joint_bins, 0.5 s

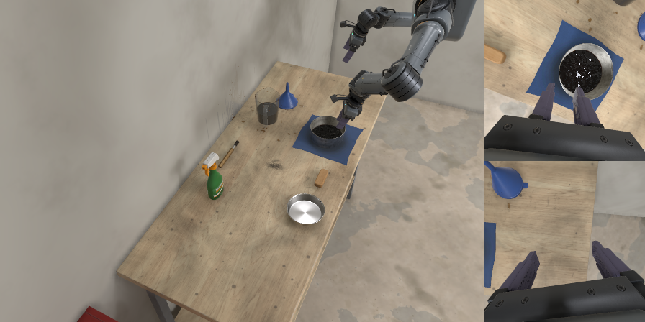R joints -18 20 -21 133 -19 -92 -139, 331 -166 210, 35 -4 -94, 9 -99 7, 94. L joints 66 77 -117 131 -29 -42 -55, 293 306 164, 31 -6 -95, 10 -99 9, 35. Torso joints 700. Base. Camera 259 1696 1361, 23 -65 -73, -96 -29 -5

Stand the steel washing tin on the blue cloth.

done
